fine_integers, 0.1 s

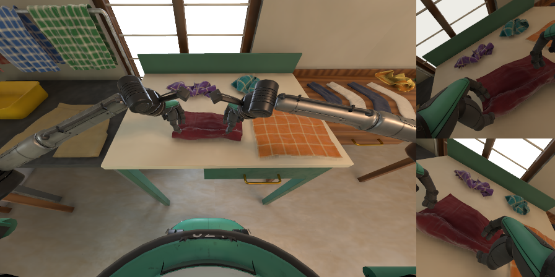R 462 -72 911, -6 19 -98, 100 -3 -7, 32, tips 15 24 124, 23 71 125, 6 71 125, -10 40 66, -21 39 60. L 464 105 913, -11 -19 -98, -99 4 10, 32, tips 15 -24 124, 24 -71 125, 7 -71 125, -10 -40 66, -21 -39 60. Base. Head 0 48. Camera 124 0 1303, 58 0 -81, 0 -100 0
46242,-7228,91133,-21276,-20566,-1235,3242,1547,2356,12402,2347,7106,12513,616,7090,12508,-993,3992,6631,-2145,3897,5976,46355,10515,91345,20389,-21063,902,3217,1549,-2376,12430,2375,-7084,12527,656,-7102,12513,-1006,-4031,6591,-2147,-3887,5961,0,0,0,10,8393

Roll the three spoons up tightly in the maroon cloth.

46698,-7325,91116,-20960,-19887,-125,3236,1550,2279,12390,2347,7017,12530,616,6990,12508,-997,3997,6672,-2124,3903,6015,46795,11044,91233,20035,-20455,-432,3233,1543,-2313,12445,2395,-7059,12547,656,-7059,12531,-1006,-4031,6691,-2061,-3886,5976,-20,0,0,5,8394
